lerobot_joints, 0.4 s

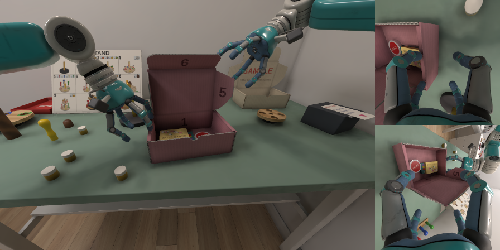R joints 68 46 -49 65 122 -82 -24, 544 -154 1062, -15 76 -64, 65 56 51, 111, tips 0 -62 123, 62 0 123, 0 62 123, -62 0 123. L joints 55 41 -52 96 77 -77 21, 479 116 922, 6 -39 -92, -80 53 -28, 80, tips 0 47 123, 47 0 123, 0 -47 123, -46 0 123. Torso joints 484. Base. Head -3 30. Camera 165 -5 1102, 86 -5 -50, -5 -100 0
{"right_j1.pos": 68.2, "right_j2.pos": 45.6, "right_j3.pos": -49.4, "right_j4.pos": 65.1, "right_j5.pos": 122.4, "right_j6.pos": -82.4, "right_j7.pos": -23.8, "right_grip.pos": 88, "right_thumb_x.pos": 0.0, "right_thumb_y.pos": -61.8, "right_thumb_z.pos": 123.0, "right_index_x.pos": 62.0, "right_index_y.pos": 0.0, "right_index_z.pos": 123.2, "right_middle_x.pos": 0.0, "right_middle_y.pos": 62.2, "right_middle_z.pos": 123.2, "right_ring_x.pos": -61.6, "right_ring_y.pos": 0.0, "right_ring_z.pos": 123.4, "left_j1.pos": 55.0, "left_j2.pos": 41.1, "left_j3.pos": -51.6, "left_j4.pos": 96.3, "left_j5.pos": 77.0, "left_j6.pos": -76.5, "left_j7.pos": 21.0, "left_grip.pos": 64, "left_thumb_x.pos": 0.0, "left_thumb_y.pos": 46.7, "left_thumb_z.pos": 123.0, "left_index_x.pos": 46.7, "left_index_y.pos": 0.0, "left_index_z.pos": 123.0, "left_middle_x.pos": 0.0, "left_middle_y.pos": -47.0, "left_middle_z.pos": 122.8, "left_ring_x.pos": -45.9, "left_ring_y.pos": 0.0, "left_ring_z.pos": 123.2, "t1.pos": 483.9, "forward.pos": 0.0, "left.pos": 0.0, "turn_left.pos": 0.0, "pan.pos": -3.1, "tilt.pos": 30.0}

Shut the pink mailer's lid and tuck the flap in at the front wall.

{"right_j1.pos": 68.0, "right_j2.pos": 45.4, "right_j3.pos": -49.4, "right_j4.pos": 65.5, "right_j5.pos": 122.3, "right_j6.pos": -82.1, "right_j7.pos": -23.5, "right_grip.pos": 88, "right_thumb_x.pos": 0.0, "right_thumb_y.pos": -62.0, "right_thumb_z.pos": 123.0, "right_index_x.pos": 61.8, "right_index_y.pos": 0.0, "right_index_z.pos": 123.1, "right_middle_x.pos": 0.0, "right_middle_y.pos": 62.6, "right_middle_z.pos": 122.8, "right_ring_x.pos": -62.6, "right_ring_y.pos": 0.0, "right_ring_z.pos": 123.2, "left_j1.pos": 55.3, "left_j2.pos": 40.2, "left_j3.pos": -52.9, "left_j4.pos": 94.7, "left_j5.pos": 76.3, "left_j6.pos": -77.3, "left_j7.pos": 21.2, "left_grip.pos": 62, "left_thumb_x.pos": 0.0, "left_thumb_y.pos": 46.6, "left_thumb_z.pos": 123.0, "left_index_x.pos": 44.7, "left_index_y.pos": 0.0, "left_index_z.pos": 124.1, "left_middle_x.pos": 0.0, "left_middle_y.pos": -45.9, "left_middle_z.pos": 123.4, "left_ring_x.pos": -46.8, "left_ring_y.pos": 0.0, "left_ring_z.pos": 123.4, "t1.pos": 483.5, "forward.pos": 0.0, "left.pos": 0.0, "turn_left.pos": 0.0, "pan.pos": -3.0, "tilt.pos": 30.0}
